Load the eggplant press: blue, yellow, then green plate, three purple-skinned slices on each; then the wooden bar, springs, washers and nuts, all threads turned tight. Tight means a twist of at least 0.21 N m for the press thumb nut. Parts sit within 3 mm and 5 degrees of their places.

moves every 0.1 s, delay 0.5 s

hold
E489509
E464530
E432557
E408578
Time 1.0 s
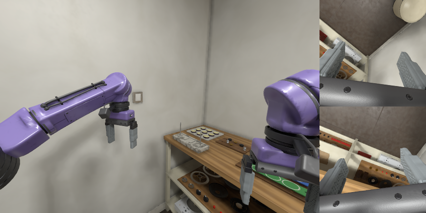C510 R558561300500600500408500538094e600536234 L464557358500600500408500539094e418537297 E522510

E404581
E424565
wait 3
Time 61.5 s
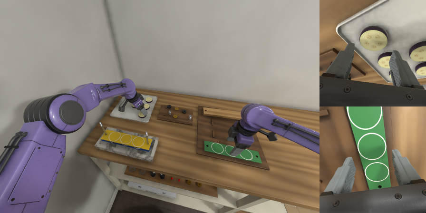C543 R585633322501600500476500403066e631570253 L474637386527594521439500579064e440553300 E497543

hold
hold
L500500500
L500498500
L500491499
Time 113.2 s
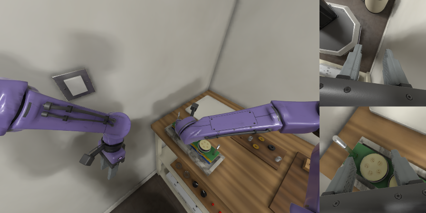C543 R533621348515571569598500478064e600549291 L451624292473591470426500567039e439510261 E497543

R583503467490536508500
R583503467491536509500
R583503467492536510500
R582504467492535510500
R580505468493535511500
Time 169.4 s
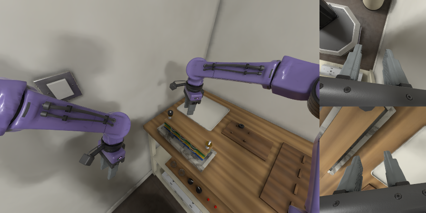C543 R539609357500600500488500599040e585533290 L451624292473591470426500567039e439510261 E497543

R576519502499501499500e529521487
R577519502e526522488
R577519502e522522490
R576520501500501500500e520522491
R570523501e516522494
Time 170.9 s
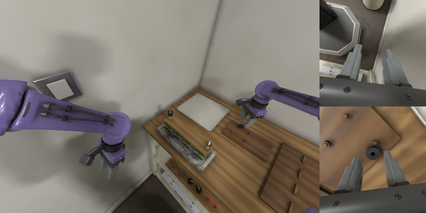C543 R619634359499600500490500600040e616556279 L451624292473591470426500567039e439510261 E497543

R500522500 L540487543506500495500
R501521500 L550484554507500494500
R501516500 L556482559508500493500
R500509500 L558481560508500492500
R500504500500499500481 L559480561509500492500
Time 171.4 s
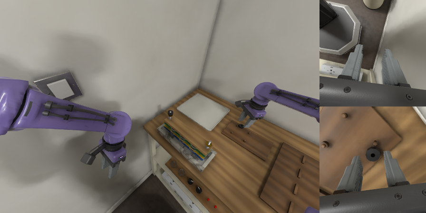C543 R619636359500600500489500599040e616556279 L453624294473592471426500567036e439510261 E497543

L559480561509500492500
L559480562509500492500
L560480562509500492500
R499498500 L560480562509500492500e520537532
R499491500 L558481560509500492500e516543535
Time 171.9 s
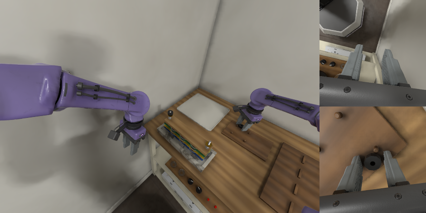C543 R619644359501600500487500599040e616559281 L472617314481596479426500567036e445515268 E497543

R496482497500499500490 L553482556509500492500e514549536
R482471489500494500500 L541486546508500493500e514544528
R464465477500489500500 L529490533e514537518
R448462467500483500500e515483468 L516494518504500497500
R439462460500480500500
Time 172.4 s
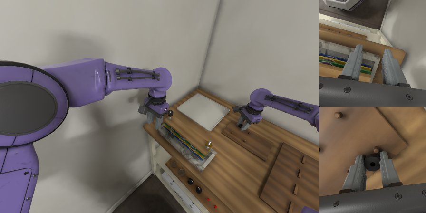C543 R619644359501600500487500599028e616559281 L496609339491599490426500567036e456525279 E497543

R434463458499478501500
R433464458499477501500e506487477
R433465458499477501500e503487482 L500500501500500500500
R433466457499477500500e499486487
R433465457499477500500e495482491 L500500500
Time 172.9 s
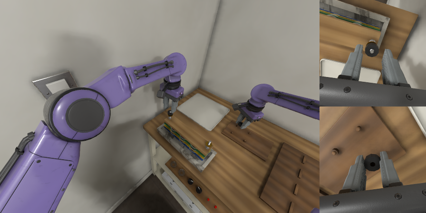C543 R610633353501600501477499597028e619553273 L513603356499600499426500567036e462542290 E497543

R434465457499477500500e491478495
R435466458499478500500e487476498
R439468461499479500500e485475500
R451475468499483500500
R465482477499488501500
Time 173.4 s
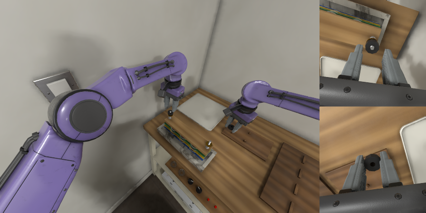C543 R583619337500600501448499585028e622548263 L514603357500600500426500567036e462543290 E497543

R480490486499493501500
hold
hold
hold
hold
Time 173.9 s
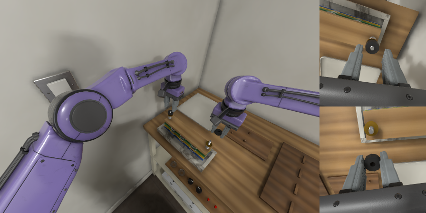C543 R558605321501600501425500566028e617538262 L514603357500600500426500567036e462543291 E497543

R497502497 L500506500
R496504495 L500512500
R494506492 L500519500
R494506492 L500521501e496508506
R495508494 L500520501e495508506
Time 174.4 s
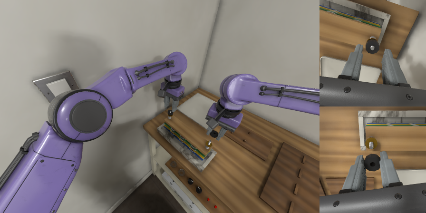C543 R553603318500600500421500561028e615536262 L514603357500600500426500567036e462543290 E497543

R497509497 L500518500
R499512499 L500512500
R500513500
R501514499
R500514499
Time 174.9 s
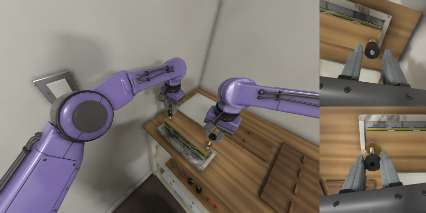C543 R551604315500600500421500561028e615536263 L514609357500600500426500567036e462544291 E497543

R500513499e502506505
R499511500500504500500e501504505
R499507500500523500500e497496501
R500503500500544500500e490485497
R499501500500561500500
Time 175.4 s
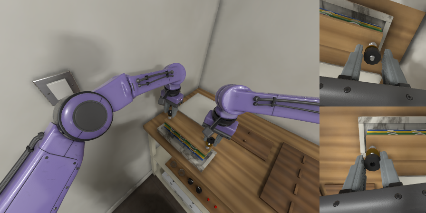C543 R551610315500600500421500561028e615537264 L514613357500600500426500567036e461546293 E497543

R499501500500564500500e483475492
R500501500500548500500
hold
R500500500500510500500
hold
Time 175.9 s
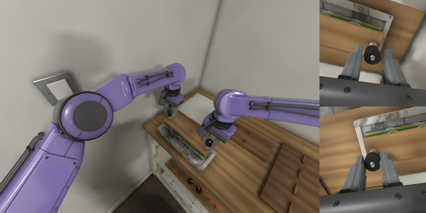C543 R551613315500600500441500581028e614536265 L514613357500600500426500567036e461546293 E497543

hold
hold
R499501500500478500510 L500500500500486500500
R499501500500456500509e513519507 L500500500500472500500
R500501500500438500500 L500500500500461500500e501499499
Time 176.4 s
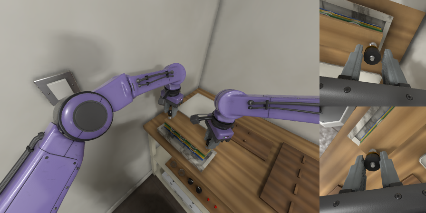C543 R551613315500600500489500599028e610529262 L514613357500600500426500567036e461546293 E497543

R501500500500432500500 L501500500500458500500
R501499500500431500500e515526508 L500500500500457500500e498501501
R500499500500431500500 L500500500500457500500
R499500500500431500500e511524507 L499499500500457500500e499500500
R500500500500431500500 L500500499500458500500e498501501
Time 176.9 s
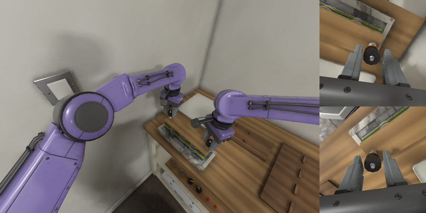C543 R551613315500600500463500593037e611531263 L514613357500600500415500553036e462546292 E497543

R500500500500431500500 L500500500500458500500
R500500500500431500500 L500500500500457500500e499501501
R500500500500431500500 L500500500500457500500
R500500500500431500500e505517505 L500499499500457500500e500499500
R500500500500431499500 L500500499500457500500e498500501
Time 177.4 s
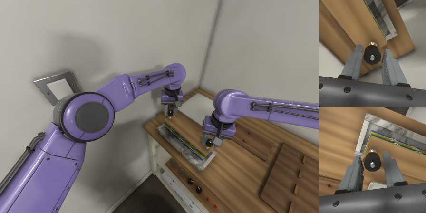C543 R551613315500600500402500521037e618542266 L514613357500600500400500495036e462546292 E497543

R500500500501431500500 L500500500500457500500
R500500500501431500500 L500500500500457500500
R500500500500431500500e503514503 L499500500500457500500
R500500500500431499500 L500499500500457500500
R500500500500438500500 L500500500500463500500e500500498
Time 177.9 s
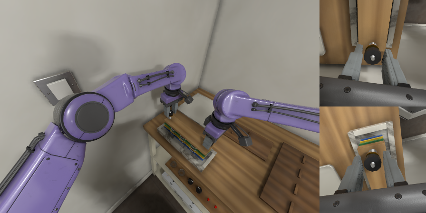C543 R551613315500600500429500430037e620549268 L514613357500600500421500439036e462546292 E497543

R500500500500476500500 L500500500500494500500
R500500500500520500480 L500500500500530500481e489505506
R499500500500554500500 L500500500500558500500
R499500500500569500500e497489498 L499500500500570499500
R499500500500573500500 L499500500500573499500
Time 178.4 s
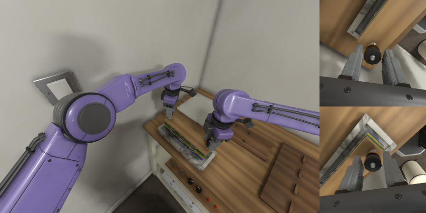C543 R551613315500600500518500402037e622555270 L514613357500600500470500404036e463545291 E497543

R499500500500574500500 L499500500500574500500
R499500500500574500500e496486496 L499500500500574500500e490510507
R499500501500574500500 L500500500500574500500
R499500501500574500500 L500500500500574500500
R499500501500574500500e494482496 L499500500500573500500e491512507
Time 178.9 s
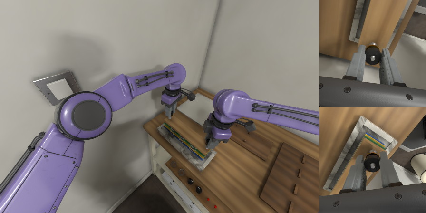C543 R551613315500600500481500402027e621554270 L514613357500600500428500431028e460547294 E497543

R499500501500574500500 L499500500500573500500
R500500501500574500500e492481495 L499500500500573500500
R500500501500574500500 L499500500500574500500
R500500501500573500500e489478493 L499500500500574500500
R500500501500573500500 L499500500500574500500
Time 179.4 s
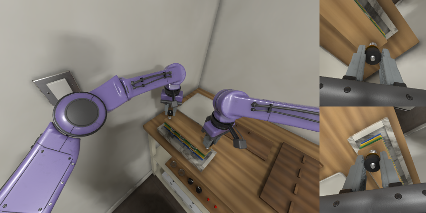C543 R551613315500600500406500467027e620547268 L514613357500600500404500528028e456550296 E497543

R500500501500566500500e487478492 L499500500500566500500e495514506
R500500501500528500500 L499500500500527501500
R500500501500483500510e506508502 L499500500500482501510
R501500501501447500500 L499500500500446500509
R501500501501431500500e515526508 L500500500500431500500
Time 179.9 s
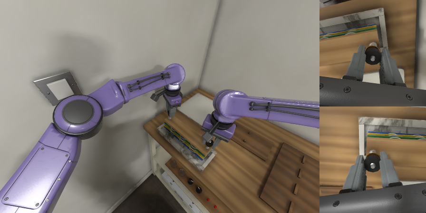C543 R551613315500600500424500565027e616539266 L514613357500600500476500597028e453555299 E497543

R501500500500427500500 L500500500500427500500e506488495
R500500499500426500500 L500499500500427500500
R500500499500426500500 L500500500500426500500
R499500500500426500500e507520506 L500499500500426499500e507489495
R500500500500427500500 L500500499500426499500
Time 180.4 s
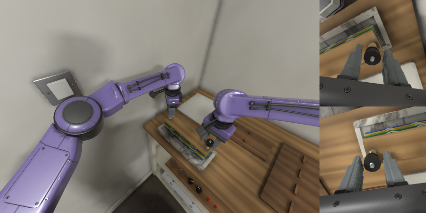C543 R551613315500600500428500570037e615537265 L514613357500600500481500598037e453557299 E497543

R500500500500427500500 L500500500500427499500
R500500500500427500500e505517505 L500500500500427500500
R500500500501426500500 L500500500499427500500
R500500500501426500500 L500499500500426500500e508493494
R500500500501427500500 L500499500500426500500
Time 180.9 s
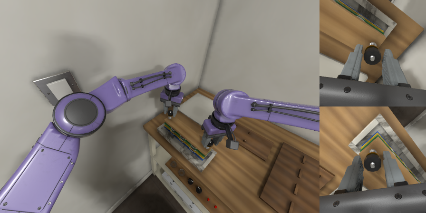C543 R551613315500600500404500473037e619546267 L514613357500600500406500533037e456551297 E497543

R500500500500427499500 L499499500500426500500
R499500500500434500500e503512503 L499500500500434500500
R500500500500473500500 L500500500500473500500
R500500500500518500479 L500500500500518500480
R500500500500554500500 L500500500500554500500
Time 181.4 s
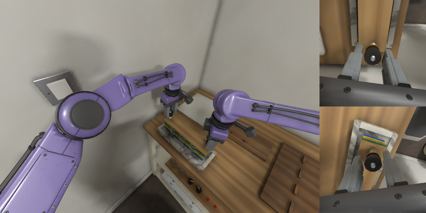C543 R551613315500600500475500403037e621553269 L514613357500600500424500435037e459548294 E497543

R499500500500569500500e497488497 L499500500500569500500e488507508
R499500500500573500500 L499500500500573500500
R499500500500574500500 L499500500500574500500
R499500500500574500500e496486497 L500500500500574500500
R499500500500574500500 L500500500500574500500
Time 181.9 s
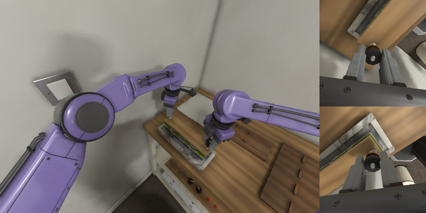C543 R551614315500600500520500402028e622556270 L514613357500600500461500408028e462546292 E497543

R500500500500574500500 L500500500500574500500e490512508
R500500501500573500500 L499500500500573500500
R500500501500573500500e493482495 L499500500499573500500
R500500501500573500500 L499500500499573500500
R500500501500574500500e491481494 L499500500500574500500
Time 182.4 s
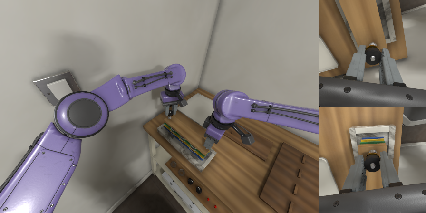C543 R551614315500600500427500432028e621551269 L514613357500600500401500487028e458549295 E497543

R500500501500574500500 L499500500500574500500
R500500501500574500500e488476492 L499500500500574500500e494514505
R500500501500570500500 L499500500500570500500
R500500501500550500500 L499500500500550500500
R500500500500528500500 L499500500500528500500
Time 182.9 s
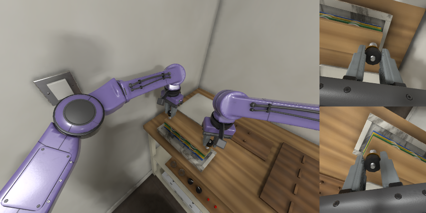C543 R551614315500600500404500529028e618543267 L514613357500600500438500579028e454554298 E497543

hold
hold
hold
hold
R500500500500477500510e508512504 L499500500500476500510
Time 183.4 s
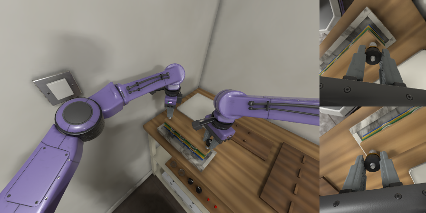C543 R551613315500600500466500594028e613534264 L514613357500600500526500597028e452558300 E497543

R500500500500453500509 L499500500500453500500
R500500500500434500500e516527509 L500500500499433500500e505490496
R501500500501428500500 L501500500499428500500
R501500500501427500500e513526507 L501500500499426500500
R500500500501427500500 L500499500500426500500
